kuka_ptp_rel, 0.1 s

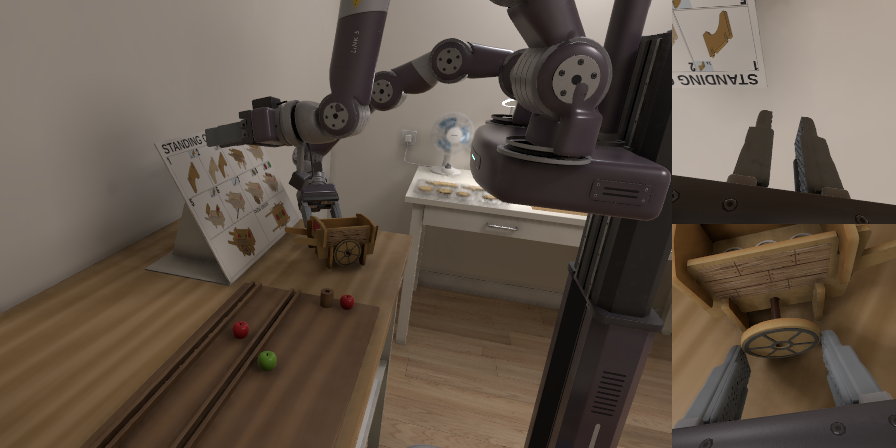R joints 6 84 22 35 -145 -79 -151, 462 -104 36, -44 61 -66, 81 59 0, 64. L joints 12 30 27 116 -20 -69 -9, 567 229 297, 96 -11 -26, 16 97 19, 22. Torso joints 866. Base. Camera 197 927 432, 21 -92 -33, -97 -25 7

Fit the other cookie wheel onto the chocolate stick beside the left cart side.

R: PTP_REL {A1 -0.25, A2 -0.83, A3 0.93, A4 0.77, A5 0.28, A6 0.80, A7 -0.39}
R: GRIP(59.6)
